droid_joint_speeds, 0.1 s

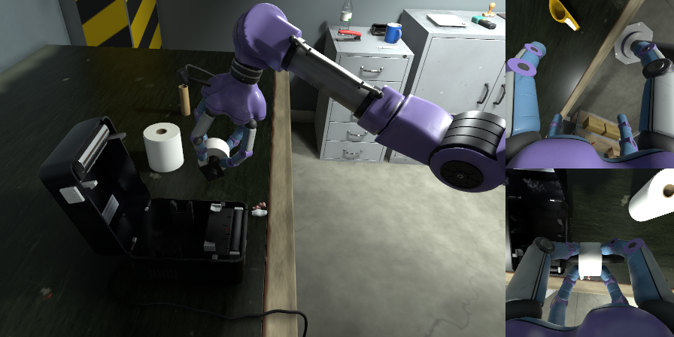R joints 45 26 64 68 -115 144, 758 -476 166, 32 12 -94, -38 -89 -25, 53, tips 0 -36 178, 37 2 178, 2 36 177, -36 -2 177. L joints -2 137 118 -70 81 -93, 444 405 399, 0 0 -100, 0 -100 0, 195, tips 0 110 179, 110 0 179, 0 -110 179, -110 0 179. Camera 489 117 611, 23 -76 -61, -95 -31 2

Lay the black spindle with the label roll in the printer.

[0.06, -0.44, 0.10, -0.33, -0.32, 0.46, 0.80, 0.000, 0.000, 0.000, 0.000, 0.000, 0.000, 0.000, 0.000, 0.000, 0.000, 0.012, 0.005, 0.01, -0.01, 0.00, -0.01, 0.01, 0.00, 0.00, 0.000, 0.000, 0.000, 0.000, 0.000, 0.000, 0.000, 0.000, 0.000, 0.000, 0.000, 0.000]
